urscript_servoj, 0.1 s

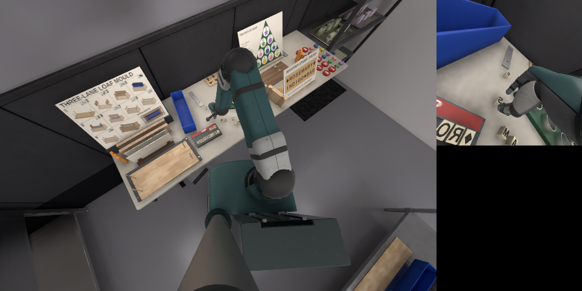R joints -18 59 108 -24 -4, 568 176 44, 1 -4 -100, 94 35 0, 15, tips 15 26 125, 15 68 125, 6 44 74. Torso joints 827. Base. Head -3 68. Camera -4 170 893, 37 -2 -93, -5 -100 0
servoj([-0.3100, 1.0359, 1.8856, -0.4261, -0.0649])
rq_move(214)
set_thumb([0.015, 0.026, 0.125])
set_index([0.015, 0.068, 0.125])
set_middle([0.006, 0.044, 0.074])
set_torso([0.827])
set_base([0.000, 0.000, 0.0000])
set_head([-0.0462, 1.1872])

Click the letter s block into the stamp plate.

servoj([-0.3104, 1.0709, 1.8676, -0.4450, -0.0646])
rq_move(216)
set_middle([0.006, 0.044, 0.073])
